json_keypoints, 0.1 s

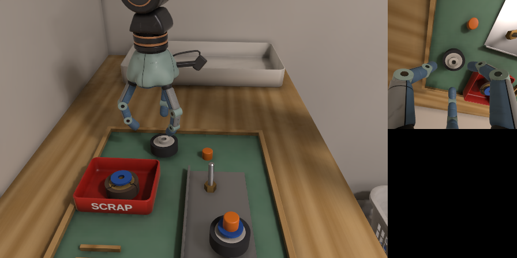R 567 -39 88, -1 0 -100, 9 100 0, 68, tips 0 -42 147, 36 21 147, -36 21 146. Base. Camera 389 488 422, 16 -83 -54, -98 -19 1
{"arm": {"points": [567.8, -39.3, 208.0, 563.2, -83.0, 88.0, 571.1, 4.5, 88.0], "thumb": [0.0, -42.2, 147.0], "index": [36.0, 20.9, 146.7], "middle": [-36.4, 20.8, 146.4]}, "base": [0.0, 0.0, 0.000]}

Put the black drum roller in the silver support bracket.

{"arm": {"points": [558.2, -41.0, 192.0, 553.6, -84.8, 72.0, 561.5, 2.9, 72.0], "thumb": [0.0, -42.4, 147.0], "index": [36.4, 21.0, 146.8], "middle": [-36.7, 20.9, 146.4]}}
